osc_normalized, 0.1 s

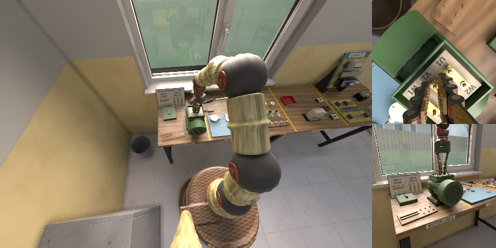R 599 43 203, -1 0 -100, 69 72 0, 13. Camera 46 185 950, 51 -6 -86, -11 -99 0

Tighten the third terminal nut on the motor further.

[0.000, 0.000, 0.000, 0.000, 0.000, 0.000, 1.00]
